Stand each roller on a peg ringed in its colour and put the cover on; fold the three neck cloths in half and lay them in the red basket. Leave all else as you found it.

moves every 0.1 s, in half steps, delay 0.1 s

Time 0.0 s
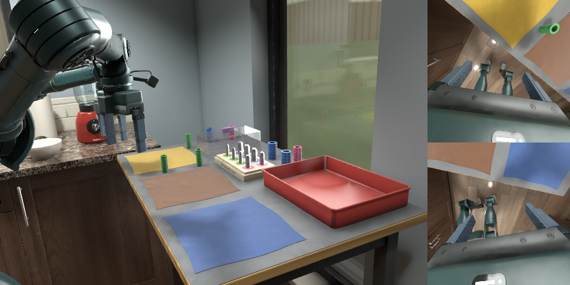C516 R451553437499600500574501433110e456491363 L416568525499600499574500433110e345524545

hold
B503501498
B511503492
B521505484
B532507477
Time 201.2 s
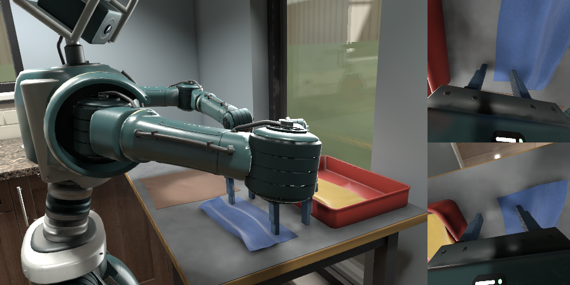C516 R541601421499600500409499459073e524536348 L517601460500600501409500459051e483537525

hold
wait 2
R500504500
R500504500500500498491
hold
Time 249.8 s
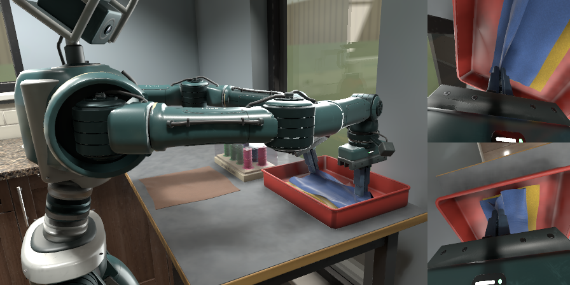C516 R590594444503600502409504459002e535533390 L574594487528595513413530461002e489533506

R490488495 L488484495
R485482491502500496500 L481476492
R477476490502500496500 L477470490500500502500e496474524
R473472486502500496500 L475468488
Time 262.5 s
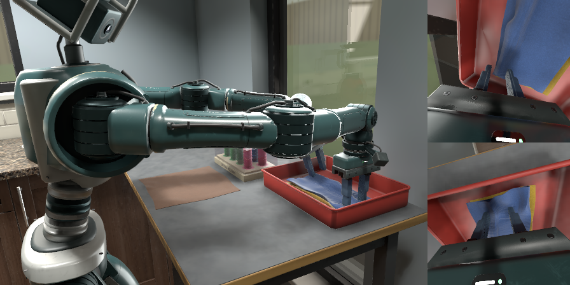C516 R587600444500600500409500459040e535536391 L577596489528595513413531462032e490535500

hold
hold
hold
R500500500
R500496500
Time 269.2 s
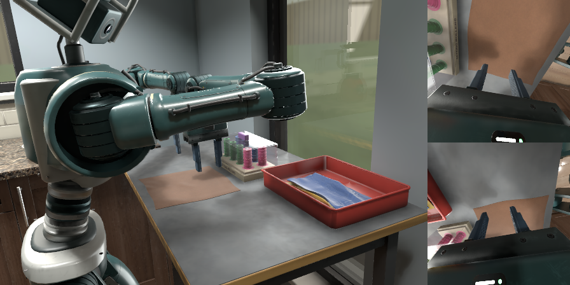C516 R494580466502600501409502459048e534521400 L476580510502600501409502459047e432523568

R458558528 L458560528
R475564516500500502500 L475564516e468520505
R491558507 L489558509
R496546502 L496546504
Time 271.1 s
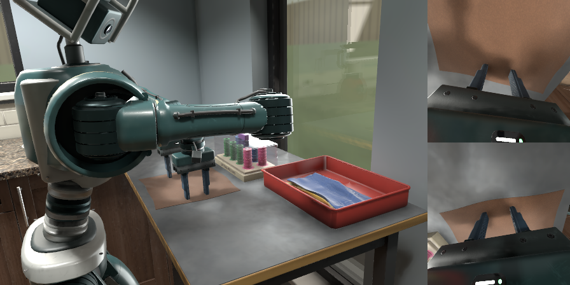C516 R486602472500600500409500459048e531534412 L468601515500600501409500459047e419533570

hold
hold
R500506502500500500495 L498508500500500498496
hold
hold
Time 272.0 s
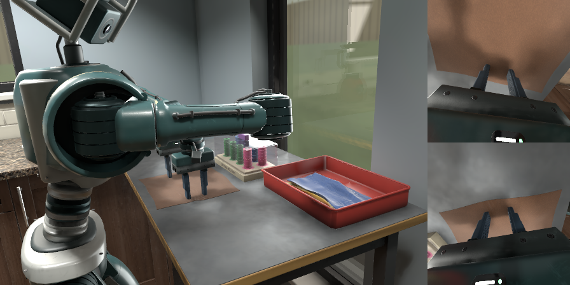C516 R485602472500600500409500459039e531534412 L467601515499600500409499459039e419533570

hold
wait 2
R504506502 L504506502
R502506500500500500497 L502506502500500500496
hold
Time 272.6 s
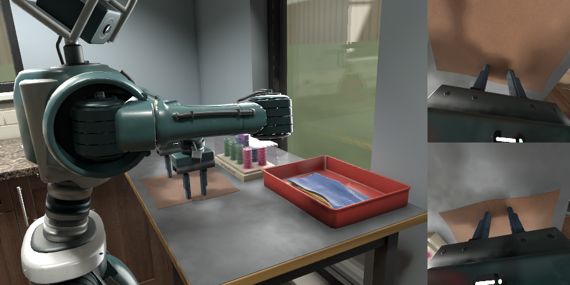C516 R485602472499600500409500459036e531534412 L467601515499600500409499459038e419533570

L502506502500500500496
hold
R502506500500500500495 L500506500500500500494
hold
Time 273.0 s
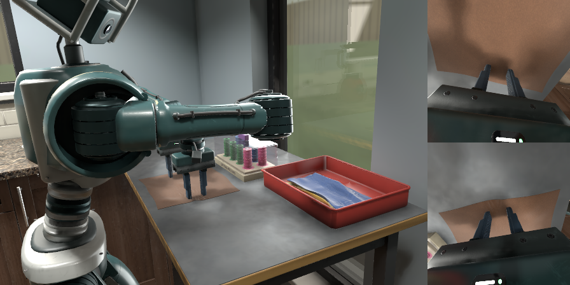C516 R485602472499600500409499459034e531534412 L467601515499600500409499460035e419533570

hold
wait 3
R502506500500500500496
hold
hold
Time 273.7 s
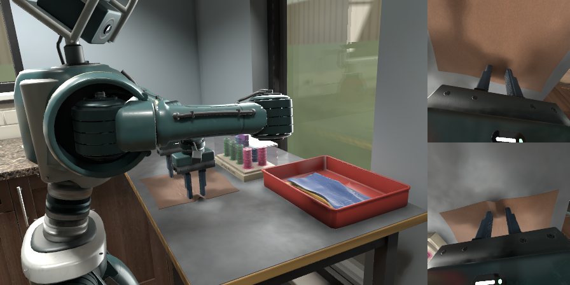C516 R486602472499600500409499459026e531534412 L467601515499600500409499460030e419533570

R502506500500500500497
hold
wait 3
R500500500 L500500500
hold
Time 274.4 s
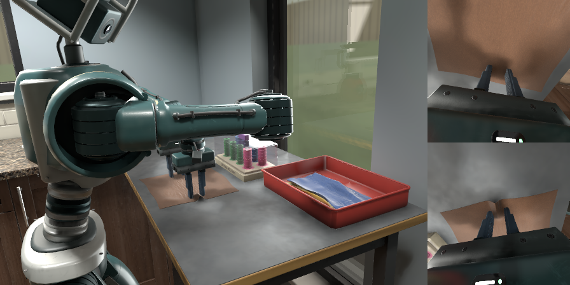C516 R486602472499600500409499459023e531534412 L467601515499600500409499460029e419533570

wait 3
R500504500
R500508500500500500496
hold
hold
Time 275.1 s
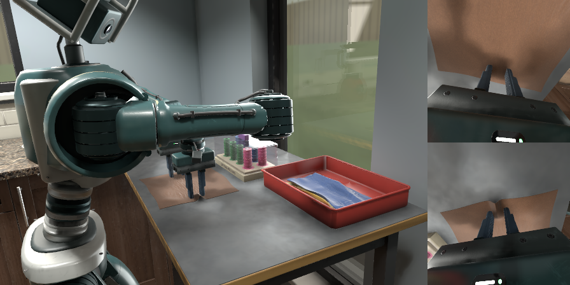C516 R486602472499600500409500459022e531534412 L467601515499600500409499460029e419533570

hold
R502508500500500500495
hold
R502508500500500500496
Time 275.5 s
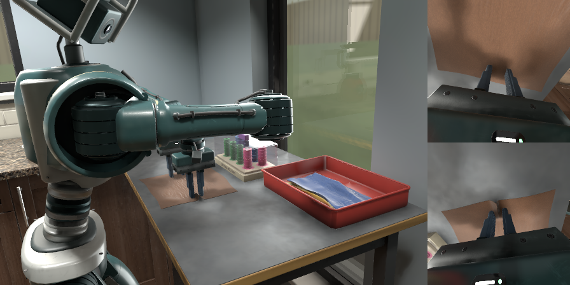C516 R485602472499600500409499459016e531534412 L467601515499600500409499460029e419533570

hold
R502508500500500500493
R502508500500500500493
hold
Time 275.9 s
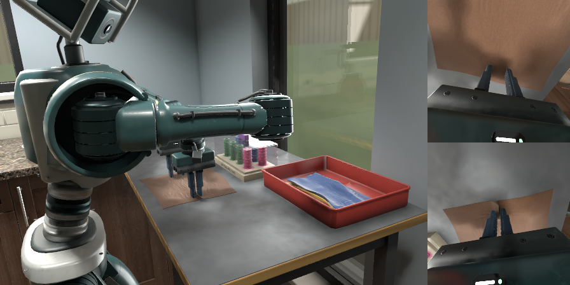C516 R486602472499600500409499459006e531534412 L467601515499600500409499460029e419533570

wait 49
R502506500
R502504500
R502500500
R500496500
R500490498500500500490
R500486498
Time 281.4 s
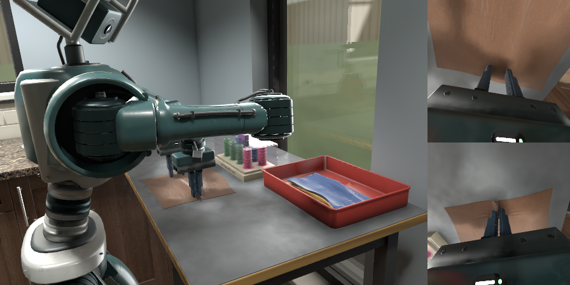C516 R486601472499600500409500459005e531534412 L467601515499600500409499460029e419533570

R500486498
R502488500
R502488500
R500488500
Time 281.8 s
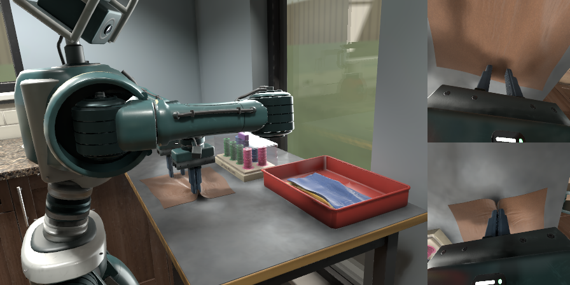C516 R486598472499600500409499459002e531533412 L467601515499600500409499460029e419533570

R500490500
R500494500
hold
hold
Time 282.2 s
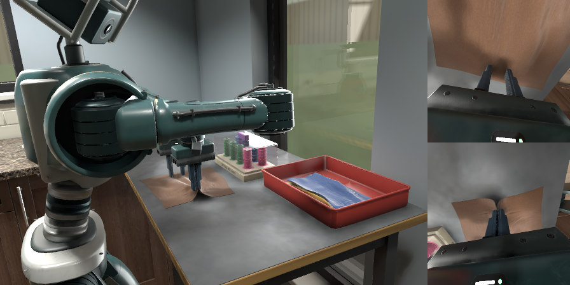C516 R486596472499600500409499459002e531531412 L467601515499600500409499460029e419533570

L500498500
L502494500498500500511
L502494498
L502496496500500500515
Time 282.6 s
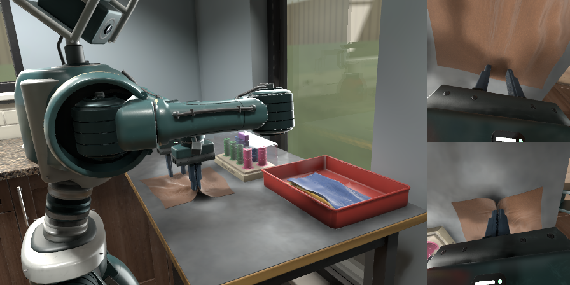C516 R486596472499600500409499459002e531531412 L467600515499600499409498460038e419533570

L502498496
hold
L500504500
L500508500
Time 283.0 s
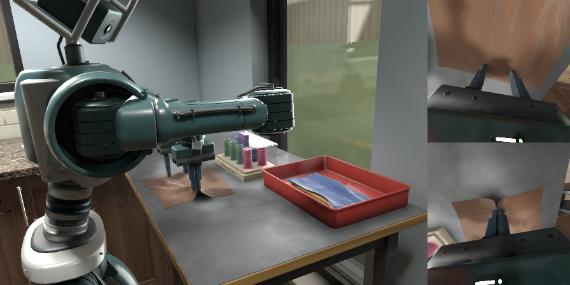C516 R486596472499600500409499459002e531531412 L467600514499600500409499460048e419532570

L500510500
L500508500
L500508500
hold
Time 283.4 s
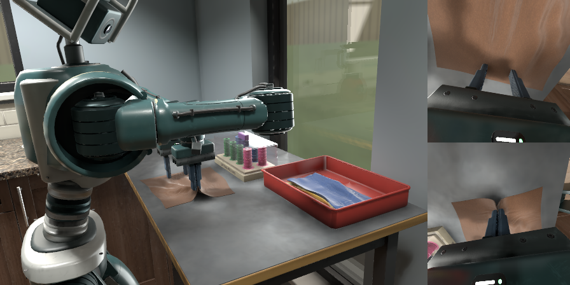C516 R486596472499600500409500459002e531531412 L467601514499600500409499460048e420533570

hold
L500510500500500500495
L500510500498500500490
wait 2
L500508500500500500497
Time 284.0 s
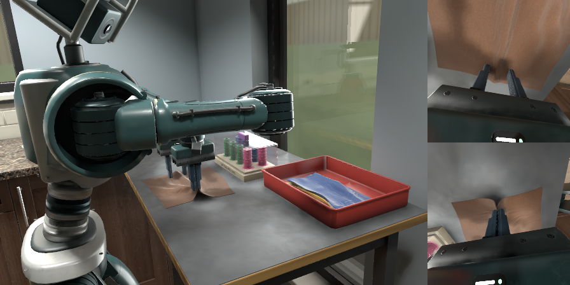C516 R486596472499600500409499459002e531531412 L467601514499600499409499460039e419533570

hold
hold
L500508500500500500494
hold
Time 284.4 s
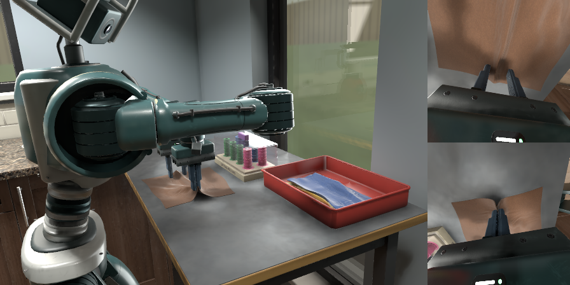C516 R486596472499600500409499459002e531531412 L467601514499600500409499460037e420533570

L498508500498500500493
hold
hold
hold
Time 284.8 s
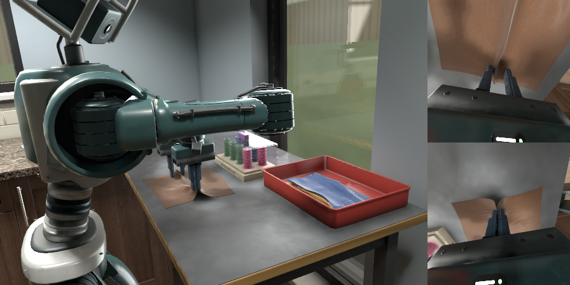C516 R486596472499600500409499459002e531531412 L467601514499600499409499460026e419533570

L500510502500500502493
hold
L498508500
hold
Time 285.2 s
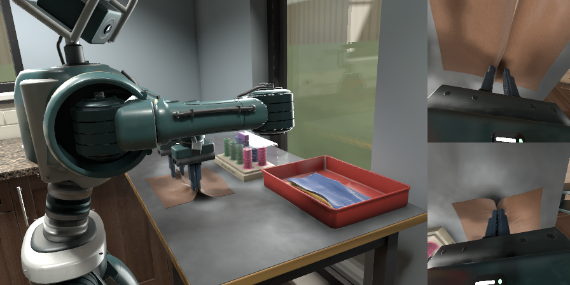C516 R486596472499600500409499459002e531531412 L467601514499600500408499460019e420533570

L498508500500500500494
hold
hold
hold
L498508500498500500493
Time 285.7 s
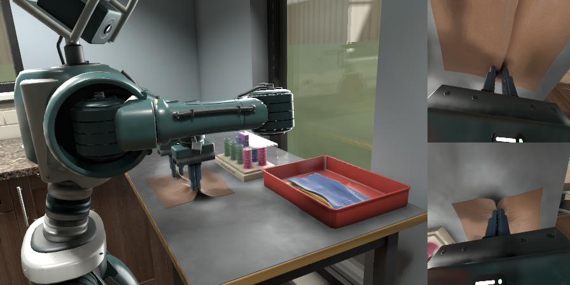C516 R486596472499600500409499459002e531531412 L467601514499600500408499460014e420533570

L498508500498500500493
hold
hold
hold
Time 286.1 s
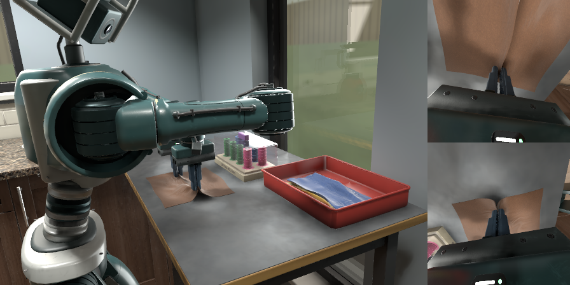C516 R486596472499600500409499459002e531531412 L468601515500600500408499460006e419533570

hold
hold
hold
hold
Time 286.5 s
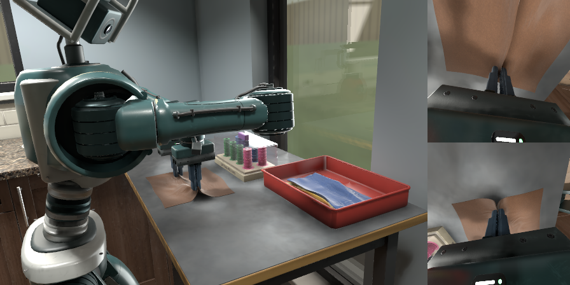C516 R486596472499600500409499459002e531531412 L468601515500600500408500460006e419533570

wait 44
L496506500
L496502500
L496498498
L496492498500500502495
L500488500
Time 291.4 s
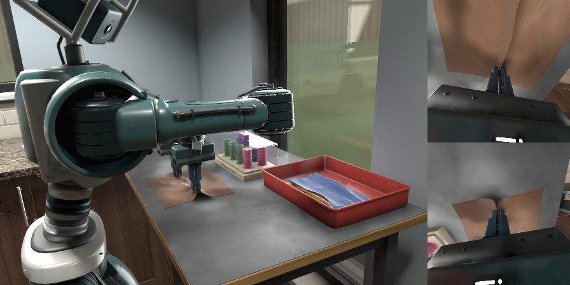C516 R486596472499600500409499459002e531531412 L467601514499600499409499460004e419533570

L502486500
L500486502500500498500
L500488502
L500488500
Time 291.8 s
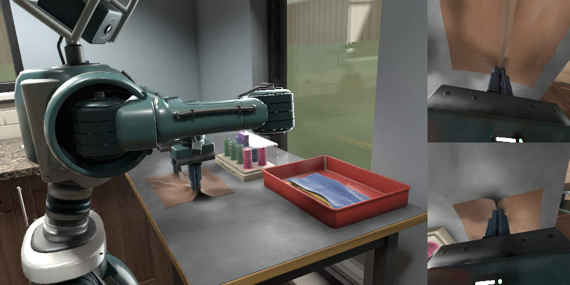C516 R486596472499600500409499459002e531531412 L467598515499600499408499460002e419532570

L500492500
L500494500
hold
hold
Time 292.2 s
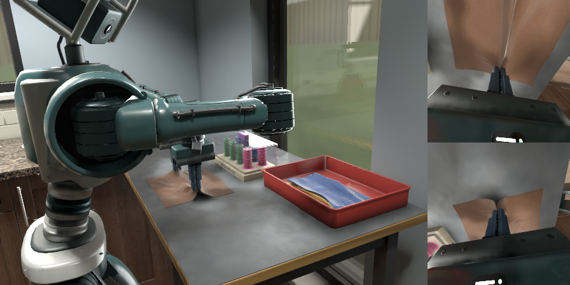C516 R486596472499600500409499459002e531531412 L467596515499600499408499460002e419531570

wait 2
R500496500 L500496500
R500488500 L500490500
R500478500 L500480500
R500470500 L500470500
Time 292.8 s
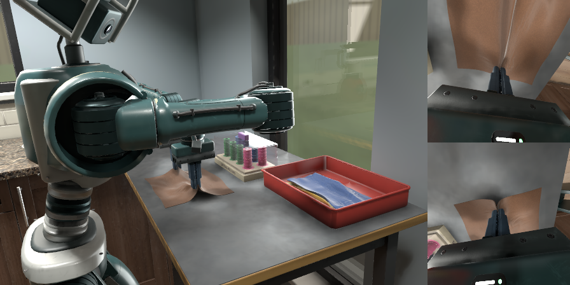C516 R486594472499600500409499459002e531531412 L468594515500600499408499460002e418531570

R500458498 L500458500
R500448498 L500446500
R498440500 L500440498
R500436500 L500436498
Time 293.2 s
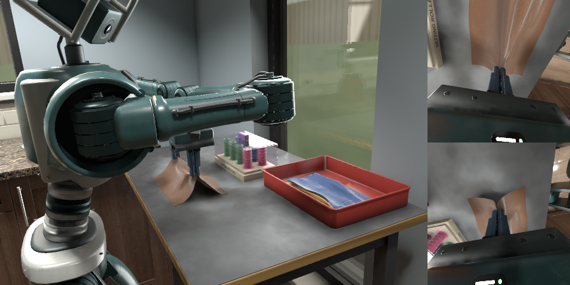C516 R486584472499600500409500459002e531526411 L468584515500600500408499460002e418528570

R504434496 L504436496e508468497
R509436491 L509438491
R520444480 L520444480502498500500
R530454471500500498500 L530452471502498498500
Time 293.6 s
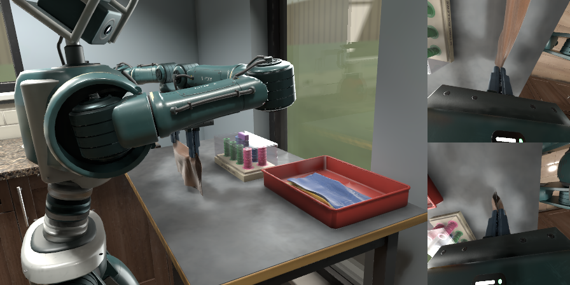C516 R487570470500600500409500459002e531519409 L469570513500600500409500460002e419521570

R539466462 L539464462
R544474458502500498500 L542474458500500498500
R546480456502500496500 L544480456500500496500
R546482456 L544482456502500496500
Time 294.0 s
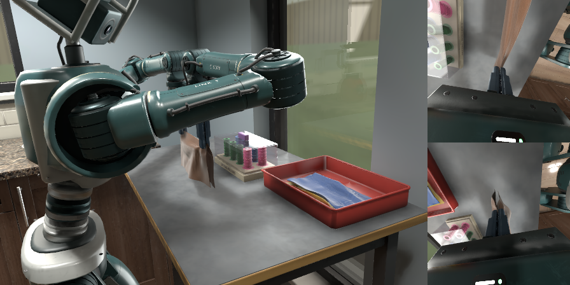C516 R496563462501600502409502459002e533515398 L478563505501600501409501459002e433516566

R546484456500500496500 L544484456502500496500
R548484456 L546484456
R546484456500500498500 L546484456500500496500e555476465
R546484456502500496500 L544484456502500496500
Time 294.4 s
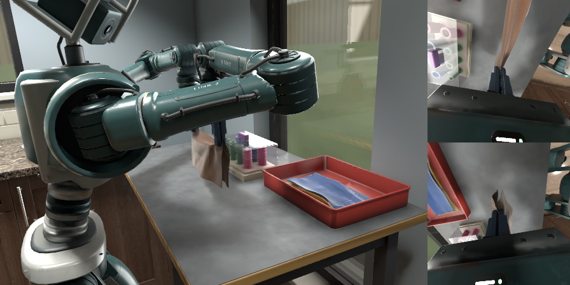C516 R506559452503600502409504459002e534515384 L488559495503600502409504459002e448512560

R546484456 L544484456
R548484456500500496500 L544484456502500496500
R548484456 L544482458
R546484456502502496500 L546482458500500496500
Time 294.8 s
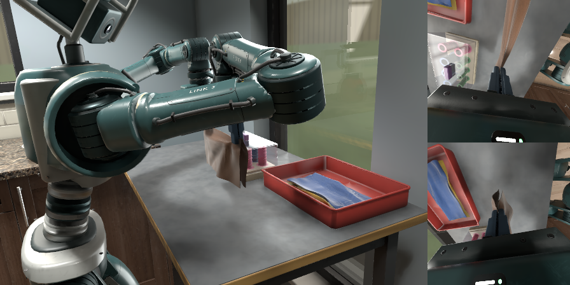C516 R517556442506600503409506459002e532516371 L497556485506600503409506459002e459507551

R548484458502502496500 L549484460502500496500
R549486464502500496500e484498455 L547486464502500496500
R530492479 L528492479
R509496493 L510498495
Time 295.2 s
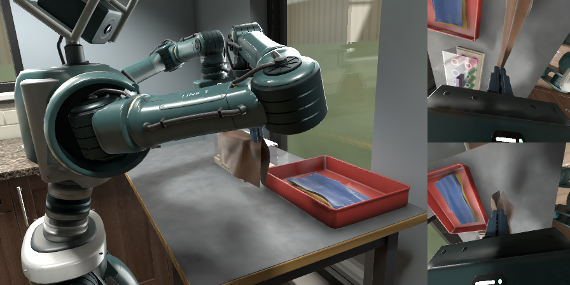C516 R527552434508600504409509460002e529516360 L508552477508600504409509459002e468505541

L500500502
hold
hold
hold
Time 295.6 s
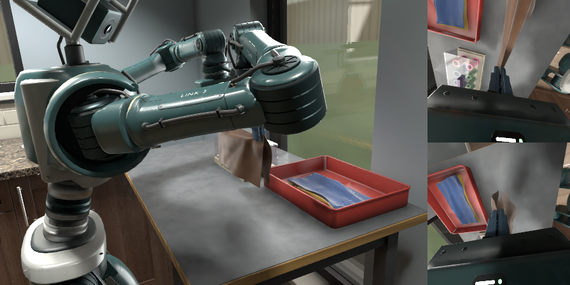C516 R527552434508600504409509460002e528516359 L508552477508600504409509459002e469505541

hold
hold
R527496490502500498500 L525496490502500496500
R552492479502500496500 L552490479503500494500e523486464
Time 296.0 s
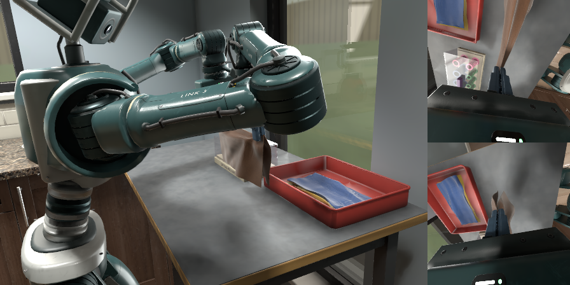C516 R528552434509600504409510459002e528516359 L509552477508600504409509459002e469505541

R564492478501500494500 L565490480505500493500
R567494486503500492500 L567492488503500492500
R568496498503500490500 L568496498503500490500
R569498504503500490500 L569498506503500490500
